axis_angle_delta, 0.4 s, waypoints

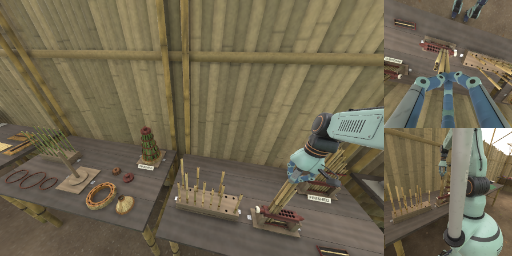R 439 -113 398, -1 2 -100, 26 96 2, 0, tips 0 -6 146, 6 4 146, -5 4 147. Base. Head 11 34. Camera 57 227 854, 82 16 -56, 19 -98 0

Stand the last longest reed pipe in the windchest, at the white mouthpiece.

position: 0.0 0.0 -0.1; gripper: 1.6; thumb: 0.0 1.5 -1.0; index: -1.9 -1.1 -1.5; middle: 2.0 -1.2 -1.6
